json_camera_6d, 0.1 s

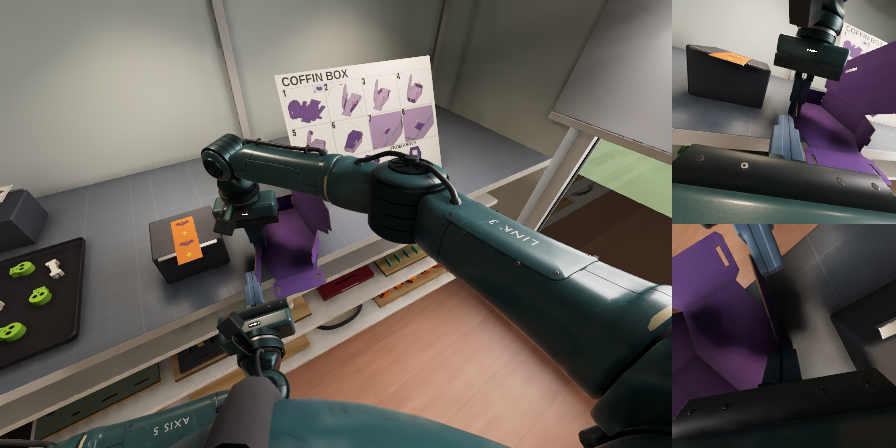R -160 43 615, 8 72 69, -99 15 -4, 1. L -156 103 538, -31 -64 71, 95 -26 17, 0. Base. Head -14 43. Camera 1306, 0 -73 -68
{"right": {"position": [-0.160, 0.043, 0.615], "rotation": [0.136, 0.673, -0.727, -0.987, 0.152, -0.044], "gripper": 0.001}, "left": {"position": [-0.156, 0.103, 0.538], "rotation": [-0.077, -0.722, -0.688, 0.949, -0.265, 0.171], "gripper": 0.000}, "base": [0.000, 0.000, 0.000], "head": [-0.249, 0.753]}

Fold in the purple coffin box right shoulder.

{"right": {"position": [-0.160, 0.044, 0.616], "rotation": [0.136, 0.676, -0.724, -0.987, 0.151, -0.044], "gripper": 0.000}, "left": {"position": [-0.132, 0.094, 0.544], "rotation": [-0.078, -0.719, -0.690, 0.949, -0.266, 0.170], "gripper": 0.000}, "base": [0.000, 0.000, 0.000], "head": [-0.248, 0.751]}
